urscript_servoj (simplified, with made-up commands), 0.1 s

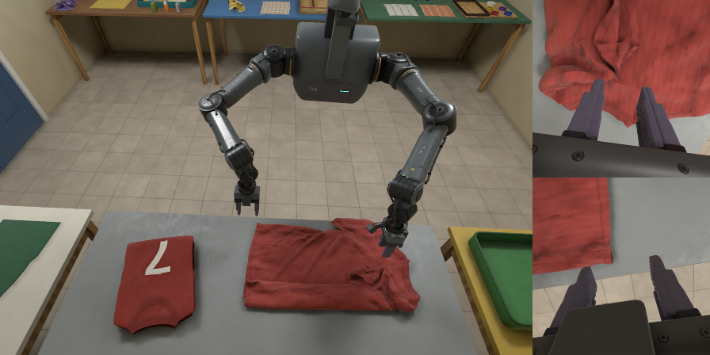R joints 72 43 -76 83 -84 -18 122, 565 -287 943, 14 1 -99, 7 -100 1, 60. L joints 94 21 -118 57 -62 11 -134, 664 238 942, 16 1 -99, -98 -9 -16, 37. Torso joints 461. Base. Camera 1213 -123 1937, -64 -9 -76, -13 99 0
right: servoj([1.2628, 0.7566, -1.3197, 1.4453, -1.4581, -0.3061, 2.1272])
right: rq_move(92)
left: servoj([1.6403, 0.3663, -2.0670, 1.0025, -1.0791, 0.1947, -2.3428])
left: rq_move(156)
set_torso([0.461])
set_base([0.000, 0.000, 0.0000])

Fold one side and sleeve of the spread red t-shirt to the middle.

left: servoj([1.6000, 0.3395, -2.0900, 0.9126, -1.0551, 0.2239, -2.3773])
left: rq_move(169)
set_base([0.000, 0.000, 0.0006])
